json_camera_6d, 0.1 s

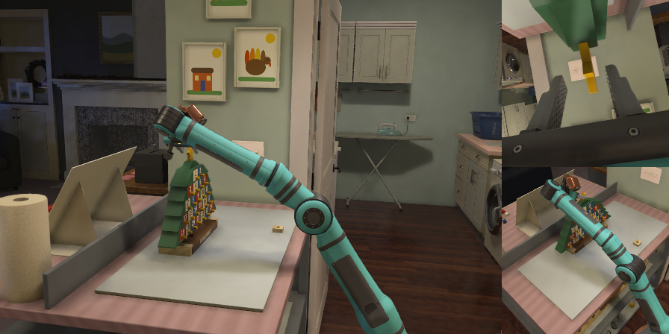R -224 -63 1763, 17 38 91, -98 -5 20, 44. Base. Camera 638, 2 -98 -19
{"arm": {"position": [-0.224, -0.063, 1.763], "rotation": [-0.124, 0.925, -0.360, -0.978, -0.053, 0.200], "gripper": 0.044}, "base": [0.000, 0.000, 0.000]}

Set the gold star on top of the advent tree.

{"arm": {"position": [-0.201, -0.074, 1.724], "rotation": [-0.124, 0.925, -0.359, -0.978, -0.053, 0.202], "gripper": 0.058}, "base": [0.000, 0.000, 0.000]}
